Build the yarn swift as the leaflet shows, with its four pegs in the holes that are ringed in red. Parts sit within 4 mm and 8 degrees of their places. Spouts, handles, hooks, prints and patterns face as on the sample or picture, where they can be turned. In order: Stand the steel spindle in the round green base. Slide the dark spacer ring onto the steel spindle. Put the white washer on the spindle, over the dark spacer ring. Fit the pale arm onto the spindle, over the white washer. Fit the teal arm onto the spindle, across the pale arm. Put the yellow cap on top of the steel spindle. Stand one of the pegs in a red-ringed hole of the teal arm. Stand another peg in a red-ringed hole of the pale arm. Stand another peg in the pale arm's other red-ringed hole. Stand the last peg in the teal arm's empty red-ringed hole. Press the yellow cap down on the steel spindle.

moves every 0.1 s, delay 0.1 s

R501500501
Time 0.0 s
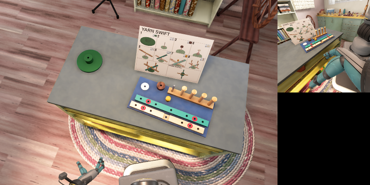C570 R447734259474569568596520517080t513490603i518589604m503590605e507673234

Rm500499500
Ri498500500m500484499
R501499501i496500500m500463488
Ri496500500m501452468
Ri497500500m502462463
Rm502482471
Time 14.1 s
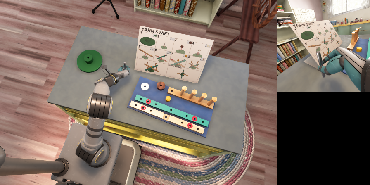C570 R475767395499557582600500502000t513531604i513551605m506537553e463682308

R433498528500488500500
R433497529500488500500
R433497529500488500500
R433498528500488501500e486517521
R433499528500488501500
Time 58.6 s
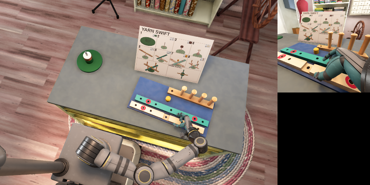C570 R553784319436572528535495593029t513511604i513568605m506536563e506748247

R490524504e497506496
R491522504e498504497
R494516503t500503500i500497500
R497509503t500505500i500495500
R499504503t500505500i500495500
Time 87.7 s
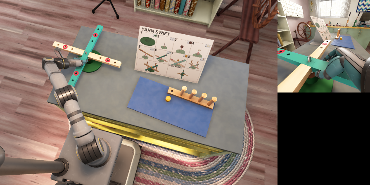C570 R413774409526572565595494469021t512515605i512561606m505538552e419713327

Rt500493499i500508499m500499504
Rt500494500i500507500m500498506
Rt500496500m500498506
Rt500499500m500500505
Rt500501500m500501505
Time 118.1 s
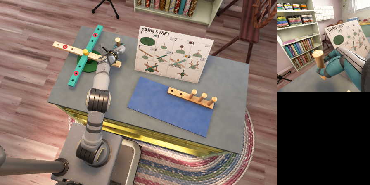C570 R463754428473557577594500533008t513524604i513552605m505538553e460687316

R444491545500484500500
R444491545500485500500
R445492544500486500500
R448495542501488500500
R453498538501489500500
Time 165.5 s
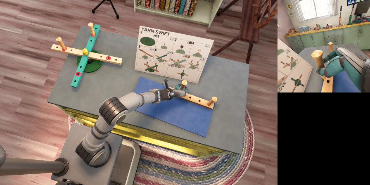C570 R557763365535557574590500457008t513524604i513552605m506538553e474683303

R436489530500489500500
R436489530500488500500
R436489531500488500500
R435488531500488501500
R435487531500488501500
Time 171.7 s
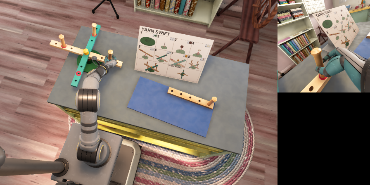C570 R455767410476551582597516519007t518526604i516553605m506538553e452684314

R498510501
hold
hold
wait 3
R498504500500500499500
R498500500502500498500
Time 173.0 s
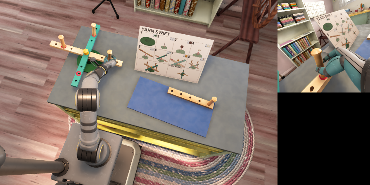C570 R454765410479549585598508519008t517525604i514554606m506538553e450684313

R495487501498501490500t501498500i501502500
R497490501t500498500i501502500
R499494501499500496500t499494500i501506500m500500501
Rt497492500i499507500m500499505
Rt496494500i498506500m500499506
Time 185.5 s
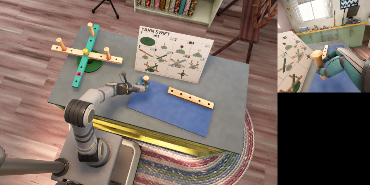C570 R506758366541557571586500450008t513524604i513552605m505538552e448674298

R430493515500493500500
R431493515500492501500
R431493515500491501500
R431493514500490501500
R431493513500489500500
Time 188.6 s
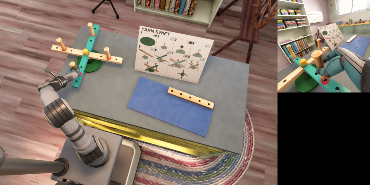C570 R410753383492557582600500510008t513524604i513552605m505538552e428677298

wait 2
R501501500
R501503499500500501500
R501505499
R502507499499500502500
R502509499
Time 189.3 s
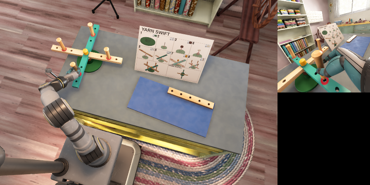C570 R410754383492557582600500510008t513524604i513552605m505538552e428677299

R502510499500500501500
R501511497503500499500
R500511496506500499500
R499510495507500498500
R499508495507500499500
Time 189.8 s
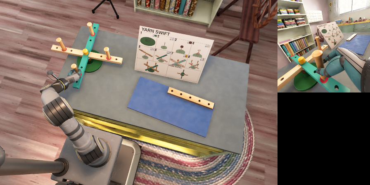C570 R410759382492555583600500510008t513524604i513552605m505538552e426679301

hold
hold
hold
hold
hold
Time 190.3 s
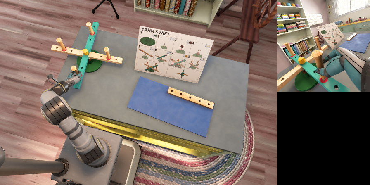C570 R409760381492550586600499510008t514524605i513552605m505538552e425680302

R501503500500500499500t500519493i503481492
R501506500501500499500t501522492i504479491
R501510500501500498500t501523491i504477490
R500513500502500498500t501523492
R500514500502500498500
R500515500502500498500t499522492
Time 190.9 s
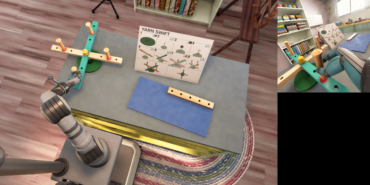C570 R409762380493549587599497510007t515524604i515551605m505538552e423681303

R501516501
R501517502500500499500
R502517503
R501516503500500499500t498523491
R501513503
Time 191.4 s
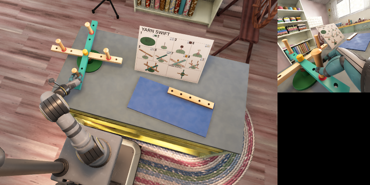C570 R409766380494547588599495510007t517524604i516551605m505538552e421684306

hold
hold
hold
hold
hold
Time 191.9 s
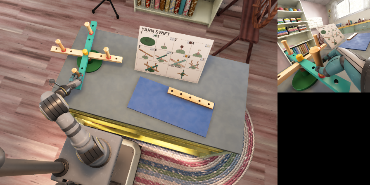C570 R409767380494546589599494509007t519525604i516552606m505538552e420686307

R501504502500500501500
R502501501501500502500
R503497501503499503500
R503493500t497517495i500481493
R503489502499500503500t500506498i500494498
R503486504495500503500t502500500i501500500
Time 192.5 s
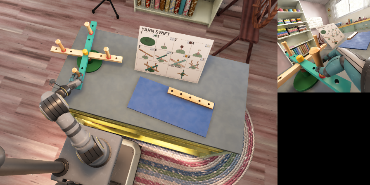C570 R410766380493543590599496510007t516525604i513552606m505538552e421684305

R502486505492500503500t503499500i502501500
R502487505492500502500t502498500i501501500
R502491504494500502500t501498500i501502500
Rt499495500i501506500m500500502
R501497501t497492500i500509499m500499505
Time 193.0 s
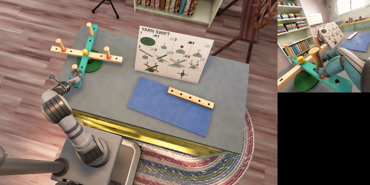C570 R410761382491551586600500510012t519522604i516555606m505538552e425680302

R501499500t495493500i498507499m500500506
Rt495496500m500500505
Ri498501500m500500505
Rt498500500m500499504
Ri499500500
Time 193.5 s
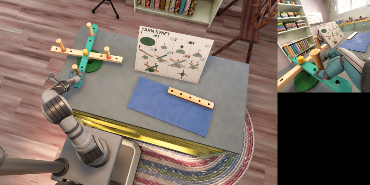C570 R410761382491551585599500510022t513515604i514563605m505537560e425680302

hold
Rm500500501
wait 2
R501498497
R502496493
R502493486
R503489480
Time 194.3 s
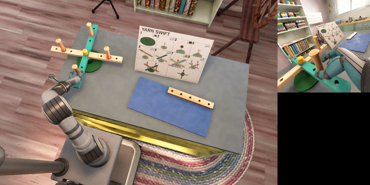C570 R411760380491551585599500510022t513515604i513563605m505536562e426679301

R503482477500499500500
R504474477501497500500
R505462485502493500500
R506452495504489500500
R506446509505484501500
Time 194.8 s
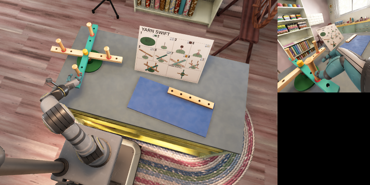C570 R412749373486550586599500516022t513515604i513563605m505536562e433672289

R505445519506481501500
R502452528507478502500
R500461534508477502500
R498474538508476503500
R496484540507476504500
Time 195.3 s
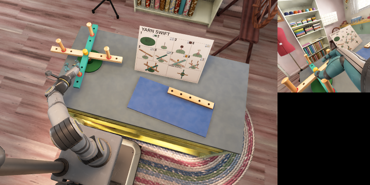C570 R411731382462542583591500541022t513515604i513563605m505536562e441669279

R495495542507476504500
R495503543507476505500
R496511542506476505500
R496517541506476506500
R496521538505475506500
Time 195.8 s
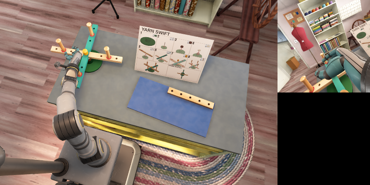C570 R407730400432530567570499571022t513515604i513563605m505536562e441671290

R497524536505475507500
R497525532504475508500
R498526528504476509500e513530551
R498526524504476510500
R497526521504476510500
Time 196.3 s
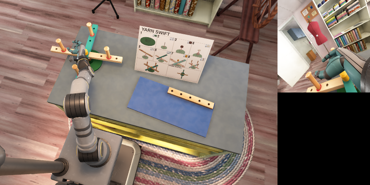C570 R405738411413520545546499589022t513515604i513563605m505536562e444678306

R495526518503476510500
R491526516503476510500
R487526515502477510500
R484527514501479509500
R485526512501483507500
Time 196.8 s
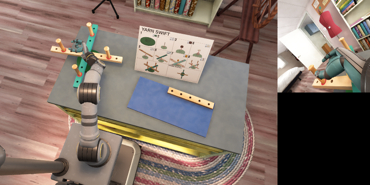C570 R401748417401506515515500599022t513515604i513563605m505536562e449695324

R487524508500488505500
R492520505500493503500
R496517502
R500513501
R501511501
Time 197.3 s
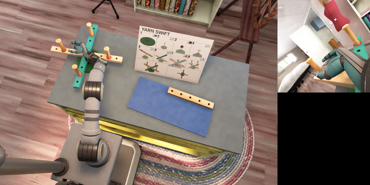C570 R397758420400500500500500600022t513515604i513563605m505536562e449711333

R501510501
R501511500
R501510500
R501509500500500501500
hold
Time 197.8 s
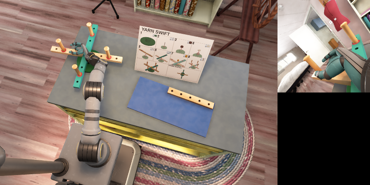C570 R397760420400502500500500600022t513515604i513563605m505536562e449712333

hold
hold
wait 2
R501502500
R501498500
R502489499
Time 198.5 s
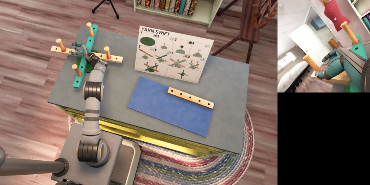C570 R397760420400503500500500600022t513515604i513563605m505536562e449712333

R502479496500500502500
R505467488500500498500
R507459479500500494500
R511454468500500489500
R513453458500500485500t500497500i500503500
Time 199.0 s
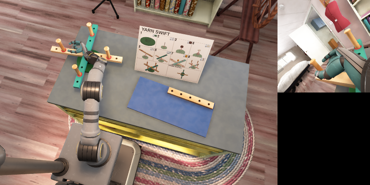C570 R398750416400506501501500600022t513515604i513563605m505536562e450704330

R515452451499500483500t500491500i500509500
R516452447499499481500t500492500
R517451445499499480500
R517451445500499480500
R517452445500499480500
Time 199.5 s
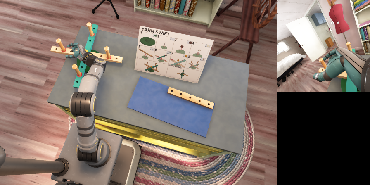C570 R405732396405530501501500600034t513508604i513572605m505536562e449679308

R516453446499500480500
R515457451499500482500
R513462457499500484500
R510472469499499488500
R507481479499499491500
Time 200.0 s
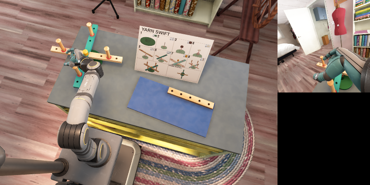C570 R412714375416554501501500600034t513507604i513572605m505536562e447668274

R505490489
hold
hold
R501499500500500500500
hold
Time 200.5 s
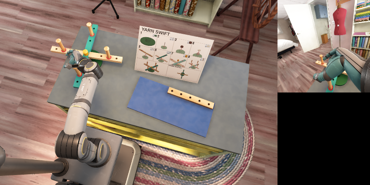C570 R413712372418557500500500600034t513507604i513572605m505536562e447668270

hold
hold
hold
hold
hold
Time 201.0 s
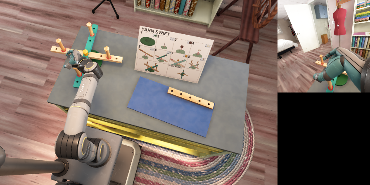C570 R413711372418557500500500600034t513507604i513572605m505536562e447668270

done
